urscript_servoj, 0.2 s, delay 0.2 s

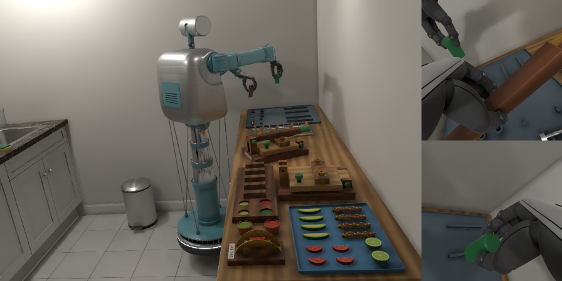R joints 94 20 -92 66 -117 64 -126, 649 -125 285, 1 0 -100, 100 -1 1, 26, tips 15 26 124, 24 66 125, 6 66 125. L joints 50 17 -48 96 54 -69 18, 480 -27 220, -14 -31 -94, -75 65 -9, 22, tips 15 -28 124, 24 -65 125, 6 -65 125. Torso joints 438. Base. Camera -1403 -1821 734, 60 73 -31, 74 -66 -11
servoj([1.6420, 0.3547, -1.6134, 1.1596, -2.0492, 1.1243, -2.2019]) # right
rq_move(187) # right
set_thumb([0.015, 0.026, 0.124]) # right
set_index([0.024, 0.066, 0.125]) # right
set_middle([0.006, 0.066, 0.125]) # right
servoj([0.8671, 0.2952, -0.8297, 1.6699, 0.9483, -1.1990, 0.3191]) # left
rq_move(195) # left
set_thumb([0.015, -0.028, 0.124]) # left
set_index([0.024, -0.065, 0.125]) # left
set_middle([0.006, -0.065, 0.125]) # left
set_torso([0.438])
set_base([0.000, 0.000, 0.0000])

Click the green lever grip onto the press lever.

servoj([1.7661, 0.5662, -1.5678, 1.6034, -1.9907, 1.2915, -2.0998]) # right
rq_move(226) # right
set_thumb([0.016, 0.044, 0.119]) # right
set_index([0.022, 0.057, 0.122]) # right
set_middle([0.006, 0.057, 0.122]) # right
servoj([0.6786, 0.2068, -0.6800, 1.4964, 1.1655, -0.8932, 0.3324]) # left
rq_move(235) # left
set_thumb([0.017, -0.050, 0.117]) # left
set_index([0.022, -0.054, 0.122]) # left
set_middle([0.006, -0.053, 0.120]) # left
set_torso([0.439])
